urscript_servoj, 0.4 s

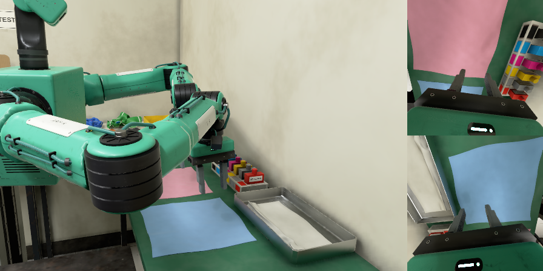R joints 89 49 -83 116 87 -93 -35, 531 -203 88, 9 1 -100, -97 -22 -9, 48. L joints 98 18 -94 109 92 -88 14, 491 -11 87, 9 3 -100, 97 22 10, 47. Torso joints 503. Base. Camera 409 -997 428, 12 96 -25, 99 -11 2
servoj([1.5526, 0.8479, -1.4526, 2.0272, 1.5206, -1.6255, -0.6195]) # right
rq_move(144) # right
servoj([1.7181, 0.3124, -1.6385, 1.9085, 1.5975, -1.5338, 0.2454]) # left
rq_move(146) # left
set_torso([0.503])
set_base([0.000, 0.000, 0.0000])

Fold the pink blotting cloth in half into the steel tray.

servoj([1.5509, 0.7073, -1.4917, 2.0951, 1.5450, -1.6275, -0.4072]) # right
rq_move(138) # right
servoj([1.7012, 0.4984, -1.6513, 2.1170, 1.6063, -1.5236, 0.2670]) # left
rq_move(134) # left
set_torso([0.501])
